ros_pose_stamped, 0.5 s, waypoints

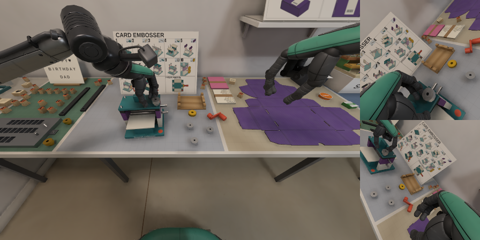R 430 -228 234, 0 0 -100, 88 48 0, 24, tips 15 27 125, 23 66 126, 6 67 126, -10 41 66, -21 39 59. L 524 104 148, 0 0 -100, -94 34 0, 29, tips 15 -25 124, 23 -70 126, 6 -68 125, -10 -39 64, -22 -40 58. Base. Head 0 32. Camera 198 0 389, 69 0 -72, 0 -100 0
right_pose: {position: {x: 0.4304, y: -0.2284, z: 0.2336}, orientation: {x: 0.509, y: 0.861, z: 0.000, w: 0.001}}
right_gripper: {position: 0.0241}
right_thumb: {thumb_x: 0.0148, thumb_y: 0.0272, thumb_z: 0.1248}
right_index: {index_x: 0.0235, index_y: 0.0660, index_z: 0.1256}
right_middle: {middle_x: 0.0062, middle_y: 0.0665, middle_z: 0.1258}
right_ring: {ring_x: -0.0099, ring_y: 0.0407, ring_z: 0.0662}
right_little: {little_x: -0.0209, little_y: 0.0390, little_z: 0.0592}
left_pose: {position: {x: 0.5242, y: 0.1038, z: 0.1476}, orientation: {x: 0.574, y: -0.819, z: -0.001, w: 0.002}}
left_gripper: {position: 0.0292}
left_thumb: {thumb_x: 0.0153, thumb_y: -0.0248, thumb_z: 0.1245}
left_index: {index_x: 0.0234, index_y: -0.0700, index_z: 0.1256}
left_middle: {middle_x: 0.0065, middle_y: -0.0680, middle_z: 0.1249}
left_ring: {ring_x: -0.0098, ring_y: -0.0393, ring_z: 0.0640}
left_little: {little_x: -0.0217, little_y: -0.0400, little_z: 0.0580}
base: {forward: 0.0000, left: 0.0000, turn_left: 0.000}
head: {pan: -0.001, tilt: 0.553}

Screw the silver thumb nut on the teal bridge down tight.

right_pose: {position: {x: 0.4304, y: -0.2289, z: 0.2335}, orientation: {x: 0.509, y: 0.861, z: 0.000, w: 0.001}}
right_gripper: {position: 0.0245}
right_thumb: {thumb_x: 0.0147, thumb_y: 0.0273, thumb_z: 0.1248}
right_ring: {ring_x: -0.0100, ring_y: 0.0407, ring_z: 0.0664}
right_little: {little_x: -0.0213, little_y: 0.0389, little_z: 0.0586}
left_pose: {position: {x: 0.5139, y: 0.0717, z: 0.1467}, orientation: {x: 0.572, y: -0.820, z: -0.002, w: 0.003}}
left_gripper: {position: 0.0273}
left_thumb: {thumb_x: 0.0152, thumb_y: -0.0249, thumb_z: 0.1245}
left_index: {index_x: 0.0235, index_y: -0.0667, index_z: 0.1248}
left_middle: {middle_x: 0.0064, middle_y: -0.0681, middle_z: 0.1249}
left_ring: {ring_x: -0.0098, ring_y: -0.0403, ring_z: 0.0650}
left_little: {little_x: -0.0208, little_y: -0.0390, little_z: 0.0596}
head: {pan: 0.001, tilt: 0.553}
